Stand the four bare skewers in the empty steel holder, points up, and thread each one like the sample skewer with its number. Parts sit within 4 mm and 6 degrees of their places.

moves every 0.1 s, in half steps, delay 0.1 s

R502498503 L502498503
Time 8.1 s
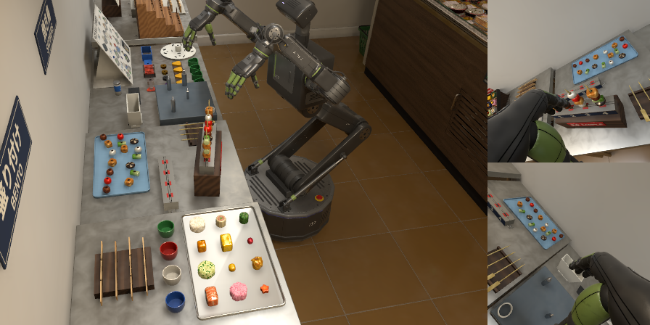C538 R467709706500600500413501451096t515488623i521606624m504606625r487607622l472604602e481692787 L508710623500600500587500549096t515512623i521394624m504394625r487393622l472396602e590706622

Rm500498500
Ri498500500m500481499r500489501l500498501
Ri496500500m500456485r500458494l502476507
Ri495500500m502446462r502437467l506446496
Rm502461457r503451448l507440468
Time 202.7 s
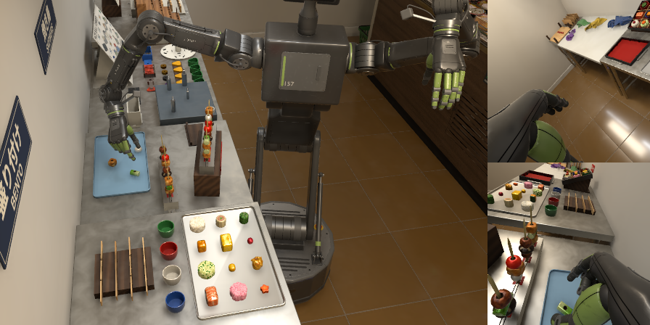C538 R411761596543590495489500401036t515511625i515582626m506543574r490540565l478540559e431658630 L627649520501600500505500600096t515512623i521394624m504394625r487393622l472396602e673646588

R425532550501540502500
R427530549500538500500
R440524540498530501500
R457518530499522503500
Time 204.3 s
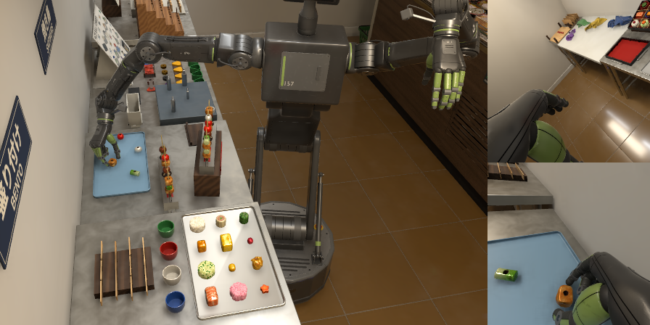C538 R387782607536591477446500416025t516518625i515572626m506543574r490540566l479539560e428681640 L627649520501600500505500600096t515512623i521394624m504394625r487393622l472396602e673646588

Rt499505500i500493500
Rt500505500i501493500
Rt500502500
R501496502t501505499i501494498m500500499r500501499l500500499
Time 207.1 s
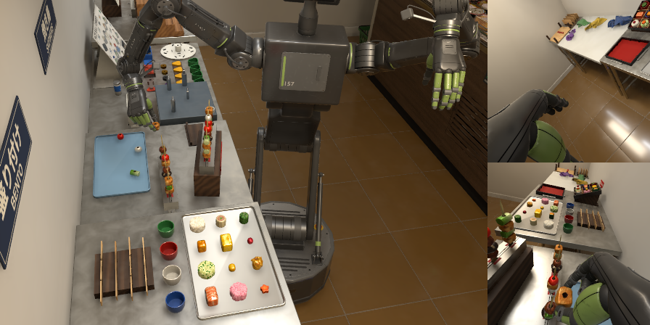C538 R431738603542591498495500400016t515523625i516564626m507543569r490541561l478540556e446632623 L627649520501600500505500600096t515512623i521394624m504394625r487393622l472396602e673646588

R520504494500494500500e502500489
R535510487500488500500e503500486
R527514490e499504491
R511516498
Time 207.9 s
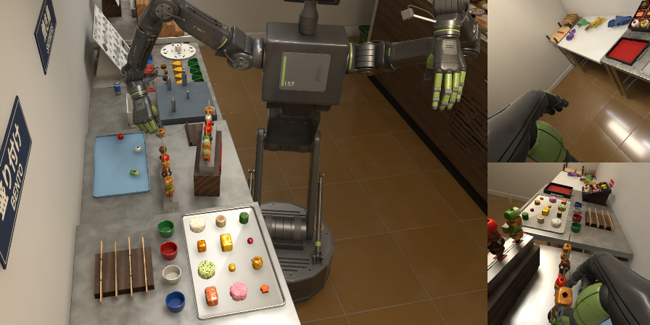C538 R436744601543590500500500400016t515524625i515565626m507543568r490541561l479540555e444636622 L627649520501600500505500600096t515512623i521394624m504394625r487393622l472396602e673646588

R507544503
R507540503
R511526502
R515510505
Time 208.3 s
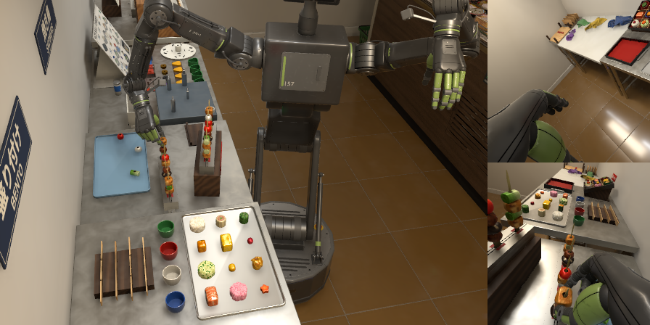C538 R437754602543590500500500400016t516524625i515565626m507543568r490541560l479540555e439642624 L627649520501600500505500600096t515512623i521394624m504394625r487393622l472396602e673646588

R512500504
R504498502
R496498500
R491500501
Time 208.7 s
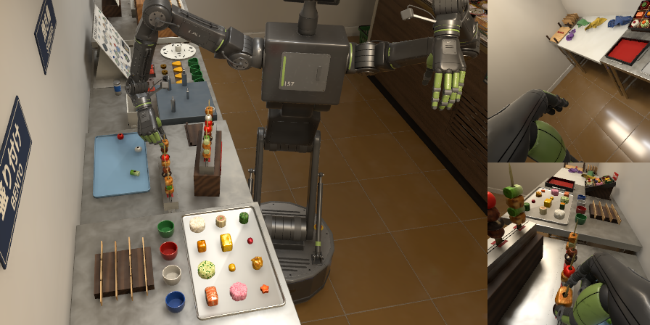C538 R439755602543590500500500400015t515524625i515565626m507543568r490541560l479540555e439643625 L627649520501600500505500600096t515512623i521394624m504394625r487393622l472396602e673646588

R493502500
R498502501
hold
hold
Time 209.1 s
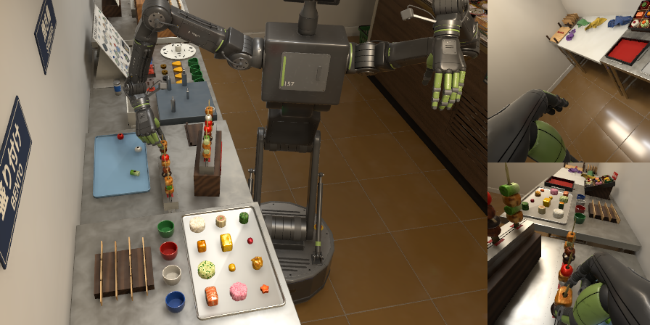C538 R437756601543590500500500400015t516524625i515565626m507543568r490541560l479540555e438644625 L627649520501600500505500600096t515512623i521394624m504394625r487393622l472396602e673646588

hold
R501498502
Rt500505499i501495499
R501500502t500502500i500498500
Rt500499500i500501500
Rt500497500i500503500
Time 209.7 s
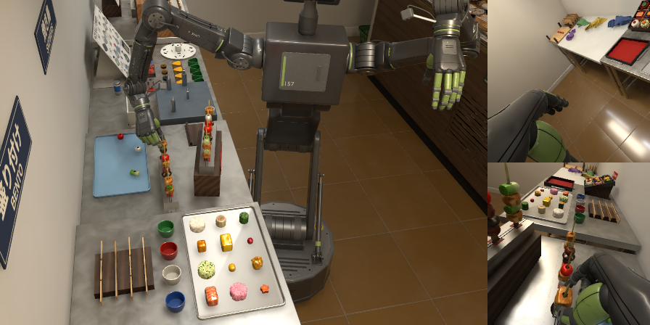C538 R437756601543590500500500400016t516524625i515565626m507543568r490541560l479540555e438644625 L627649520501600500505500600096t515512623i521394624m504394625r487393622l472396602e673646588

R498494504t500495500i500505500
R478484502t500486499i500517499m500500502r500500502l500500502
R454474506500502500500t500491500i500514499m500500504r500499504
R437480524500516500500t500496500i500508499m500500505r500499504l500500503e497506502
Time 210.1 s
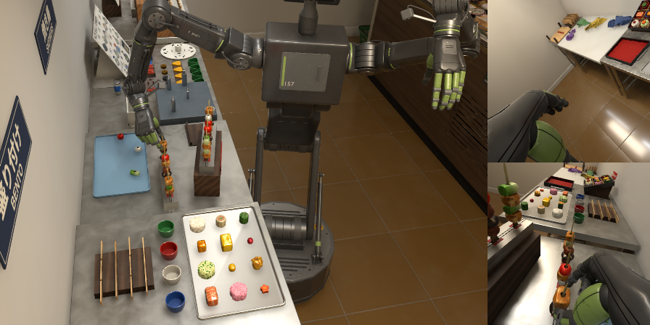C538 R435755602543590500500500400027t515517625i515573626m507543568r490541561l479540555e438644625 L627649520501600500505500600096t515512623i521394624m504394625r487393622l472396602e673646588

R429494545498534501500r500500502e490516514
R434512564498548501500r500500502
R442524573500554500500m500500501l500499501
R447528577500558500500r500500501
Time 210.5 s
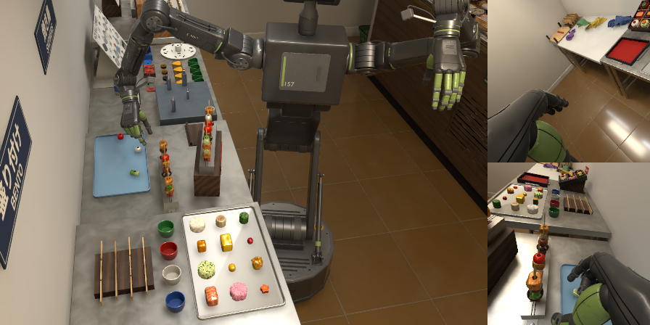C538 R421754609541591491479500402035t515513625i515581625m507543573r490540565l479540558e436647628 L627649520501600500505500600096t515512623i521394624m504394625r487393622l472396602e673646588

R450528577501558502500
R451528576501558502500l501500501
R450530575500558500500
R449530573500558500500
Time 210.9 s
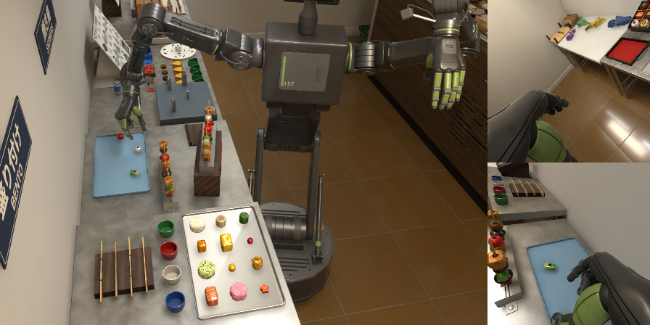C538 R409761625534591475440500420035t515513625i515581625m507543574r490540566l479539559e432654635 L627649520501600500505500600096t515512623i521394624m504394625r487393622l472396602e673646588

R450530575501558502500
R450528575501560502500
R451528572501558502500
R459524559500548500500
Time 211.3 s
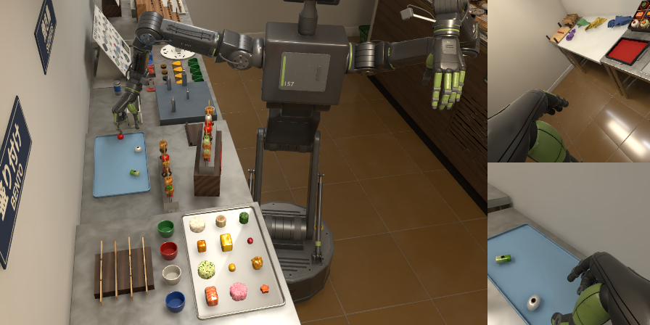C538 R397767640521591463412500453035t515513625i515581625m507543574r490540566l479539560e430663639 L627649520501600500505500600096t515512623i521394624m504394625r487393622l472396602e673646588

R470516545500536500500
R484508527501522502500
hold
hold
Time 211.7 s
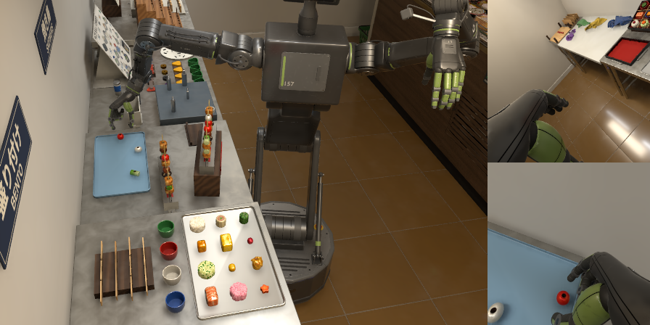C538 R389771650510591459402500478035t515513625i515581625m507543574r490540566l479539560e429669641 L627648520501600500505500600096t515512623i521394624m504394625r487393622l472396602e673646588

hold
hold
hold
R495512496t500505500i500495500
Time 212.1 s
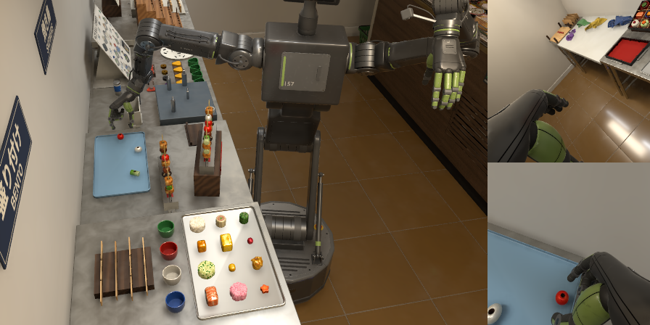C538 R390772650509591459402500479035t515513625i515581625m507543574r490540566l479539560e429669641 L627649520501600500505500600096t515512623i521394624m504394625r487393622l472396602e673646588

R490526495
R490536495i500495500
R493536497t499504500i500495500
R498530497t499504500i500495500
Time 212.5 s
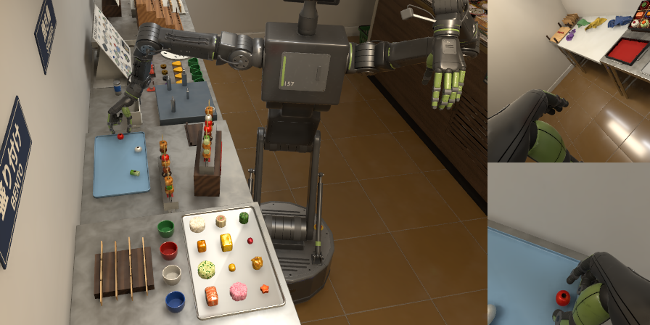C538 R387778649509591459402500479027t516517625i515576625m507543574r490540566l479539560e428673642 L627649520501600500505500600096t515512623i521394624m504394625r487393622l472396602e673646588

R500522500t500505500i500495500
R503510501t500505500i500495500
Rt500505500i500495500
Rt500505500i500495500
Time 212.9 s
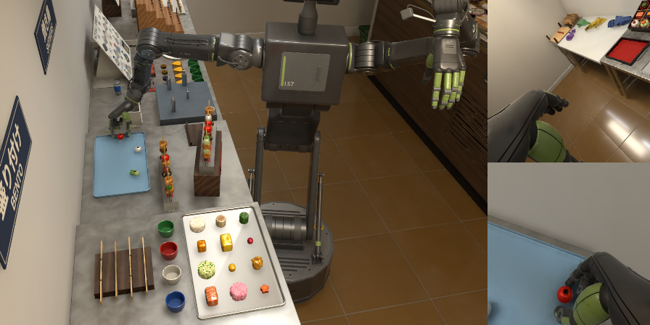C538 R387782649509591459402500479018t515523625i515569625m507543574r490540566l479539560e428678643 L627649520501600500505500600096t515512623i521394624m504394625r487393622l472396602e673646588

Rt500506500i500495500
Rt500506500i500495500
R500496500t500501500i500499500
R501494502t500505498i501495498m500500499r500500499l500500499
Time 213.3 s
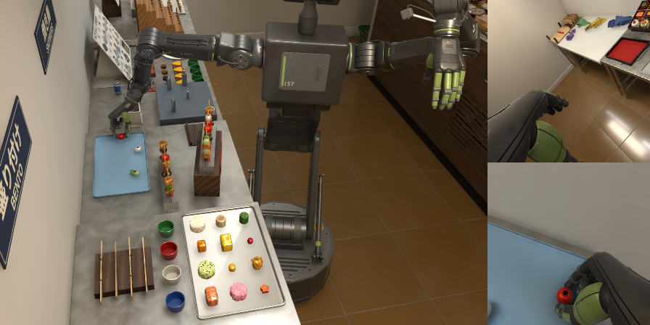C538 R387782649509591459402500479012t515528625i515565626m507543574r490540566l479539560e428678643 L627649520501600500505500600096t515512623i521394624m504394625r487393622l472396602e673646588

Rm500500497r500500497l500500498
R503494501t500507499i500494499l500500497
R502488499m500500497r500500497
R503468498m500500497r500501498l500501498
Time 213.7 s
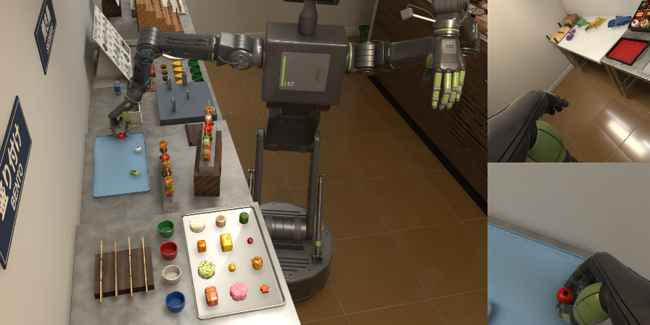C538 R387781649509591459402500479011t515528625i515565625m507543571r490540563l479539557e428677642 L627649520501600500505500600096t515512623i521394624m504394625r487393622l472396602e673646588

R507448493500494500500i501494499r500501498
R524438470500480500500
R540442444500466500500
R549450424500456500500
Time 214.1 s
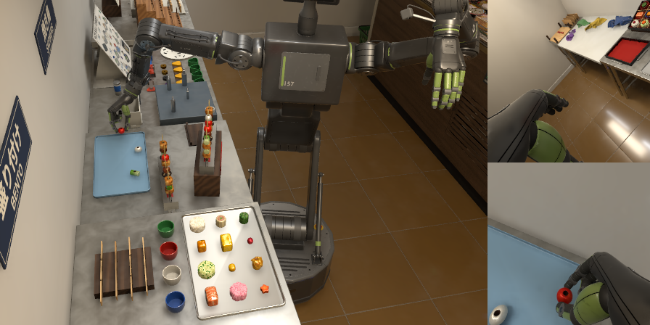C538 R390771645513591460405500470010t515529625i515564626m507543569r490541561l479540556e429669641 L627648520501600500505500600096t515512623i521394624m504394625r487393622l472396602e673646588

R553456416499452498500
R557460414499450498500e515450476
R557460414500448500500
R555460412500448500500
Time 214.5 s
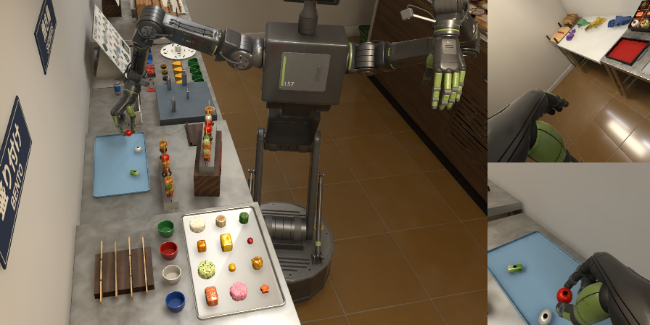C538 R402762627526591467421500439010t515529625i515564626m507543569r490541561l479540556e432656636 L627649520501600500505500600096t515512623i521394624m504394625r487393622l472396602e672646588

R557458411499450498500
R558460413499450498500
R557460414500450500500
R557460414500450500500
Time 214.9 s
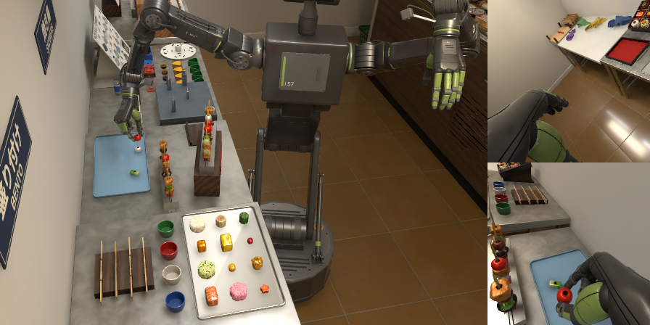C538 R414754608536591479449500414010t515529625i515564626m507543569r490541561l479540556e436646631 L627649520501600500505500600096t515512623i521394624m504394625r487393622l472396602e672646588

R558460413500450500500e524468456
R557458411499450498500e524474452
R557458411499450498500e526476452
R557460414500450500500e528480451
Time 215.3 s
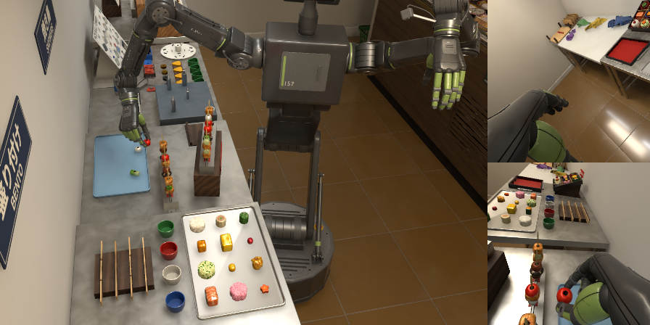C538 R426746590542591494484501401010t515529625i515564626m507543569r490541561l479540556e441639623 L627649520501600500505500600096t515512623i521394624m504394625r487393622l472396602e673645588

R556460417500452500500e529484448
R548466431499460498500e523490462
R538474447497470499500e511494484
R520484473497484499500e502498499
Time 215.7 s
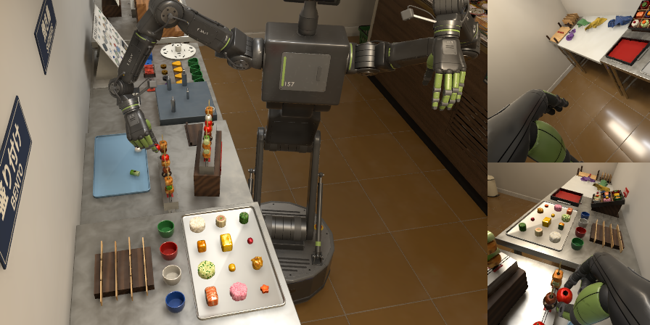C538 R437739574542591508517501401010t515529625i515564626m507543569r490541561l479540556e447636612 L627649520501600500505500600096t515512623i521394624m504394625r487393622l472396602e673646588

Re499498503
Rt502505498l500500499
hold
hold
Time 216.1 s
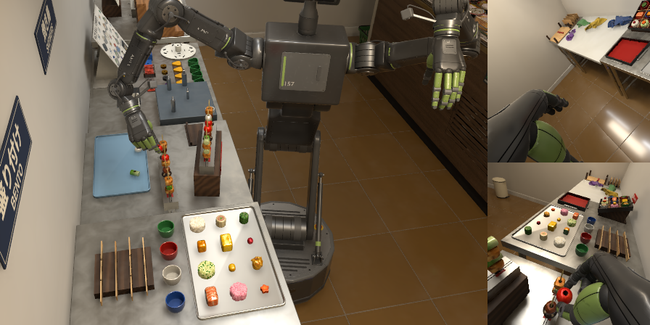C538 R438738571542591509521500402010t516529625i515564626m507543569r490541561l478540555e448635612 L627649520501600500505500600096t515512623i521394624m504394625r487393622l472396602e673646588

hold
R520504501
R533512503t499506499e497498514
R525514503e490504518
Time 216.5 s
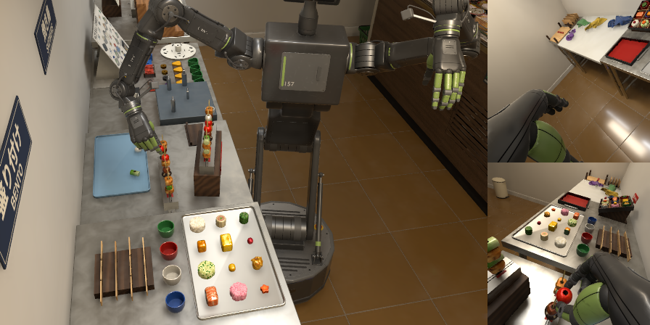C538 R441739571542590509521500402010t516528624i515564626m507543569r490541561l478540555e448635613 L627649520501600500505500600096t515512623i521394624m504394625r487393622l472396602e673646588

R511514502e485512514
R503520501e484518508
R501532502
R504544502
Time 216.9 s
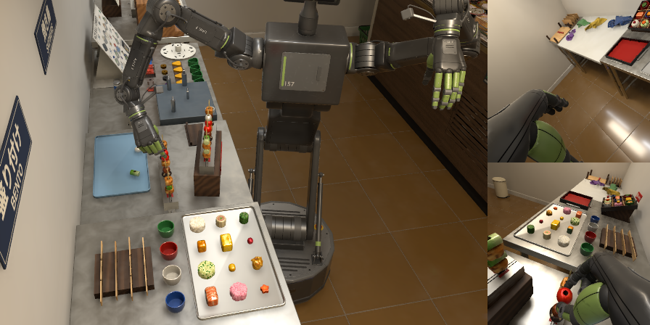C538 R443743571542590509521500402010t515529625i515564626m507543569r490541561l478540555e445637616 L627649520500600500505500600096t515512623i521394624m504394625r487393622l472396602e673646588

R507550503
R508548505
R505536504
R504518502
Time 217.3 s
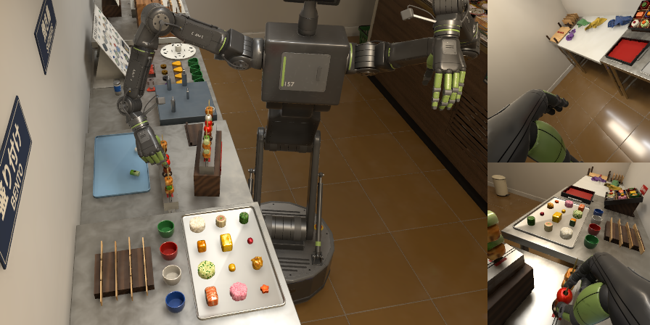C538 R444754572542590509521500402010t515529625i515564626m507543569r490541561l478540555e440645616 L627649520501600500505500600096t515512623i521394624m504394625r487393622l472396602e673646588

hold
hold
hold
R501500502t501504499i501496499
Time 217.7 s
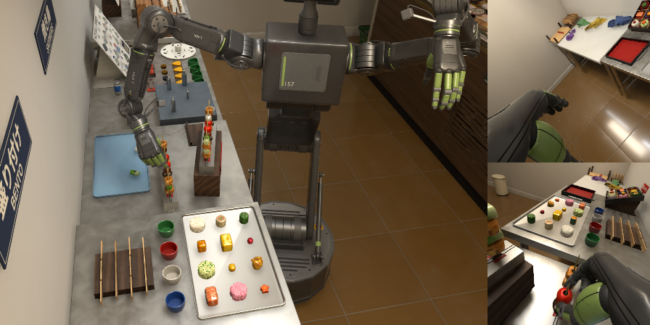C538 R444755572542590509521500402010t515529625i515564626m507543569r490541561l478540555e439647616 L627649520501600500505500600096t515512623i521394624m504394625r487393622l472396602e673646588

Rt500501500i500499500
Rt500499500i500501500
R497496502t500497500i500503500
R479484497t500495500i500505500
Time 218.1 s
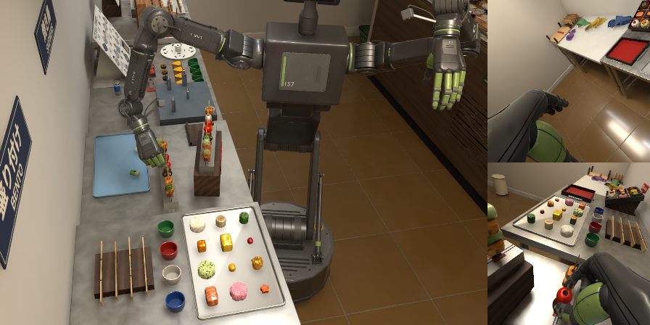C538 R444755572542590509521500402012t515527625i515565626m507543569r490541561l478540555e439647616 L627649520501600500505500600096t515512623i521394624m504394625r487393622l472396602e673646588

R457476496500502500500t500484499i500516499m500500502r500500502l500500502
R444480519500514500500t500487500
R440494548500530500500i500509500m499500504r500500502
R449510573500544500500t500498500m499500504r500500502l500500502e490496547
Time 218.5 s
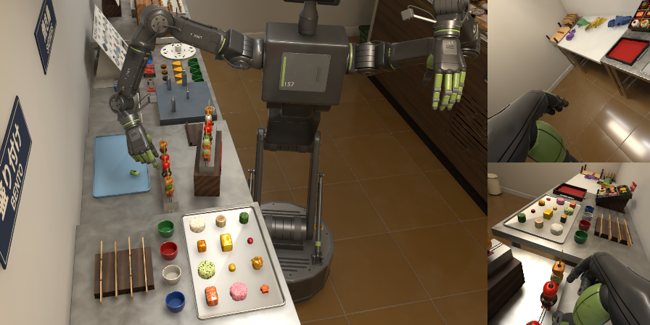C538 R434752574542591506514500401033t515514624i515580625m507543570r490541563l478540556e439647617 L627649519501600500505500600096t515512623i521394624m504394625r487393622l472396602e673646588

R460524590500552500500e488500552
R464530596500556500500i500499500r500500502e488506555
R466532595500556500500e488510552
R468532594501556502500l500499501e489514543
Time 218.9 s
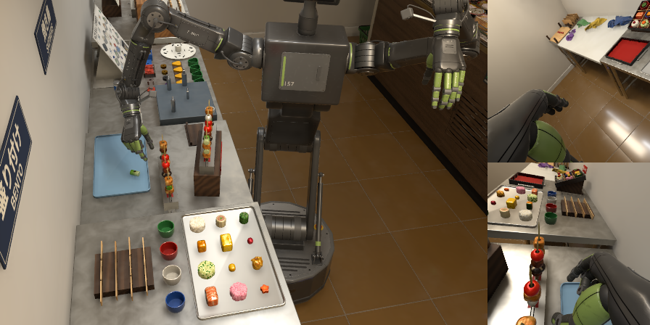C538 R425757591542590489475500403035t515513624i515581626m506543574r490541565l478540558e436647628 L627649520501600500505500600096t515512623i521394624m504394625r487393622l472396602e673646588

R468532594501554502500
R468530594500554500500l501499501
R468530594500556500500
R468530594501556502500
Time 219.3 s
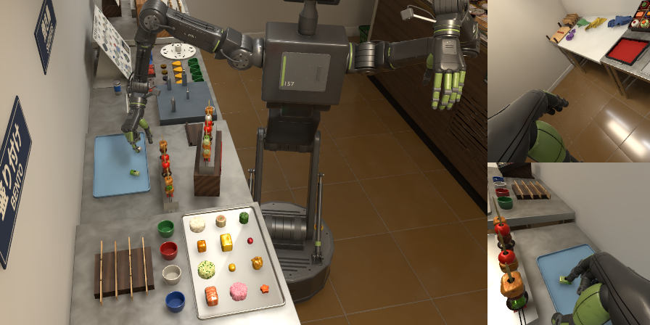C538 R418765611534590474438500421034t515513624i515581626m506543574r490541565l479539559e434651636 L627649520501600500505500600096t515512623i521394624m504394625r487393622l472396602e673646588

R470530590501552502500
R476524577500544500500
R480518558500534500500
R489510531500520500500
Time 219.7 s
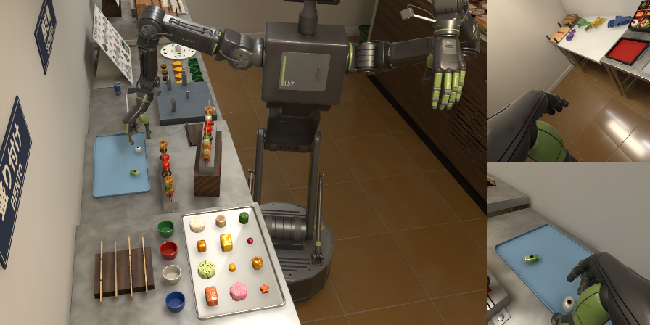C538 R411771628523590464415500448034t515513624i515581626m506543574r490541566l479539559e431658640 L627649520501600500505500600096t515512623i521394624m504394625r487393622l472396602e673646588

hold
hold
R503496501
R503498501t500505500i500495500
R498512497
